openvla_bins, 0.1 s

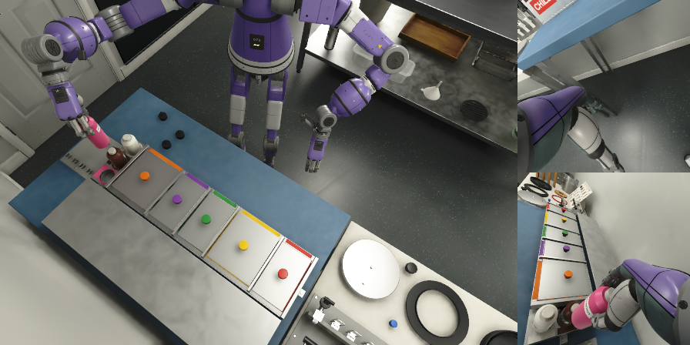R -517 -144 924, -2 46 89, 31 85 -43, 41, tips 16 20 124, 24 76 125, 6 76 125, -10 43 56. L 221 -69 1323, 1 22 98, 17 -96 21, 96, tips 15 12 123, 21 -106 124, 4 -106 125, -13 -107 122. Base. Camera 1894, 3 -45 -89

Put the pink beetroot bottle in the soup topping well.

125 144 122 128 128 126 72 128 128 128 128 128 128 128 128 128 128 128 128 128 128 128 128 128 128 255 128 128 128 128 128 128 128 128 128 128 128 128 128 128 128
